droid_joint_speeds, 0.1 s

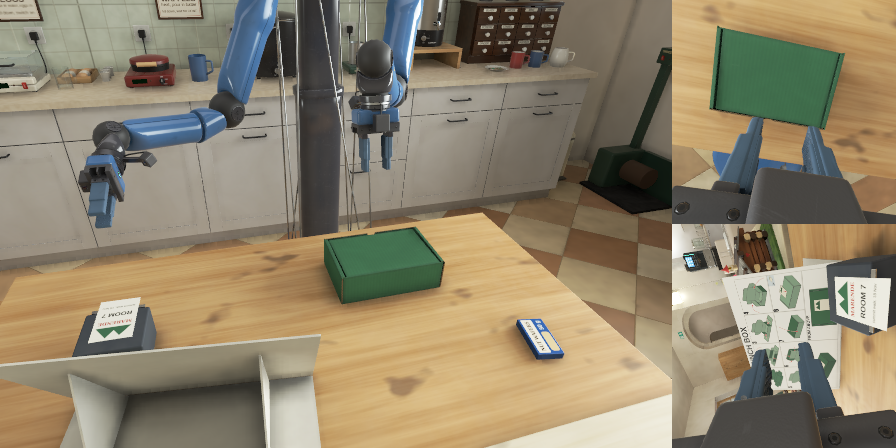R joints 60 21 77 59 -60 24, 524 -662 252, 92 -12 -37, -37 5 -93, 28. L joints -35 34 88 -7 -112 28, 551 -88 292, 21 -1 -98, -8 -100 0, 40. Torso joints 771. Base. Camera 1357 -493 683, -80 31 -52, 35 94 2

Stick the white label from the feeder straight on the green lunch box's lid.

[0.00, 0.00, -0.03, 0.02, 0.02, -0.04, 0.70, 0.00, -0.02, -0.02, 0.00, 0.04, 0.00, 0.58, 0.000, 0.003, -0.002, 0.00]
